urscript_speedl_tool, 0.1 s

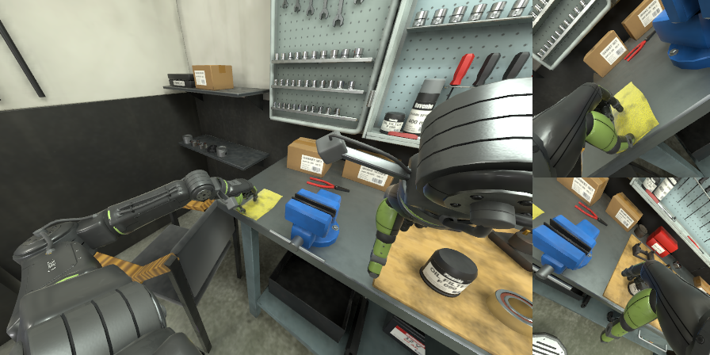R 188 239 193, 0 100 0, 60 0 80, 96, tips 15 -12 123, 21 106 124, 4 106 125, -13 107 122, -28 104 102. L -62 419 500, 19 95 23, -65 30 -70, 27, tips 15 -17 124, 15 -76 126, 6 -43 74, -10 -40 66, -22 -39 59. Camera 1381, 0 52 85, 100 0 0

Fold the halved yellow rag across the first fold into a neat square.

speedl(in_tool([-0.003, -0.002, -0.001, 0.00, 0.00, 0.00]), a=5) # right
rq_move(0) # right
set_thumb([0.000, 0.000, 0.000]) # right
set_index([0.000, 0.000, 0.000]) # right
set_middle([0.000, 0.000, 0.000]) # right
set_ring([0.000, 0.000, 0.000]) # right
set_little([0.000, 0.000, 0.000]) # right
speedl(in_tool([0.001, 0.050, -0.011, 0.20, -0.06, -0.31]), a=5) # left
rq_move(191) # left
set_thumb([-0.005, 0.019, 0.004]) # left
set_index([0.000, 0.000, 0.000]) # left
set_middle([0.000, 0.000, 0.000]) # left
set_ring([0.000, -0.005, 0.013]) # left
set_little([0.000, 0.000, 0.000]) # left
